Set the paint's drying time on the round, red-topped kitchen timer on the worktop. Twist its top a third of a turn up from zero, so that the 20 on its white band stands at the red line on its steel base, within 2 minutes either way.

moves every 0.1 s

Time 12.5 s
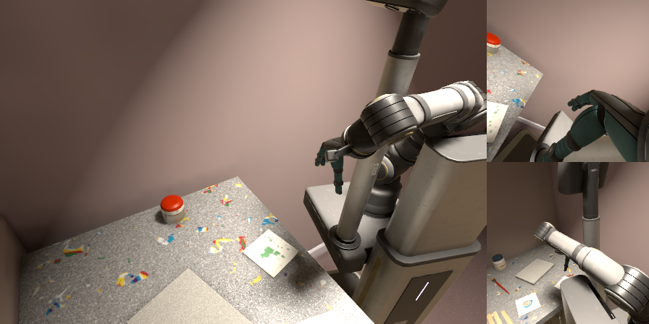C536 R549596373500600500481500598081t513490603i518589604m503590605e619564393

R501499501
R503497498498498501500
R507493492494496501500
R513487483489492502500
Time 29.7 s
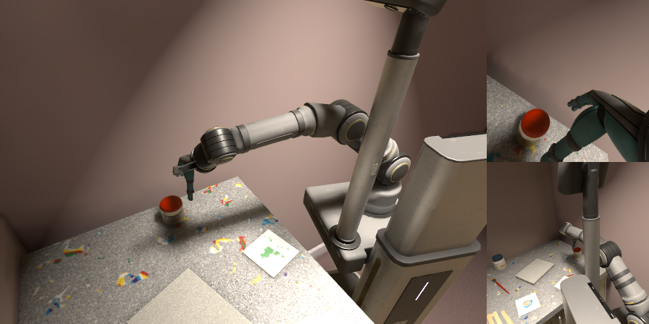C536 R463620393475597495456493590081t513489603i518588605m504589605e562578402

hold
hold
hold
hold
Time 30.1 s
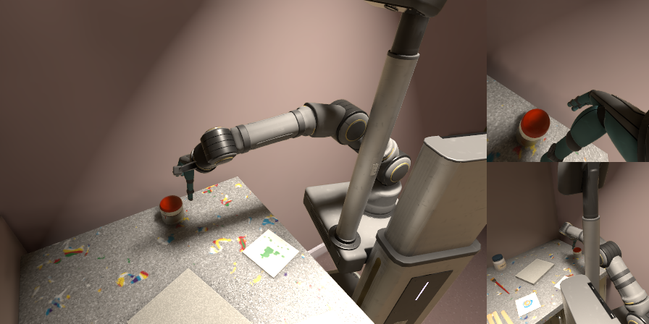C536 R463620393475597495456493590081t513489603i518588605m504589605e562578402

done
